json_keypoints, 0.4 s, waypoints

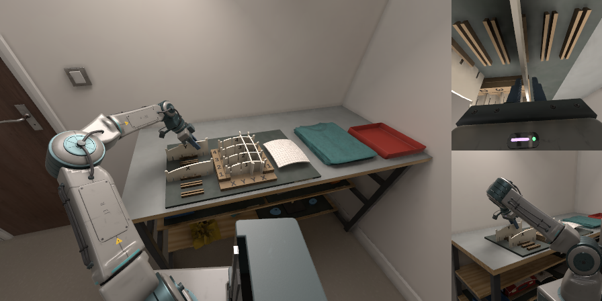R 27 -606 82, -50 -10 -86, 19 -98 0, 22. Base. Head -93 39. Camera -80 64 593, -3 -77 -63, -100 5 0
{"arm": {"points": [87.2, -594.9, 185.2, 23.0, -585.7, 82.0, 31.1, -627.1, 81.9]}, "base": [0.0, 0.0, 0.000], "head": [-1.616, 0.686]}

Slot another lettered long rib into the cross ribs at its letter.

{"arm": {"points": [87.1, -594.8, 185.5, 25.1, -596.5, 82.3, 28.9, -616.3, 82.3]}}
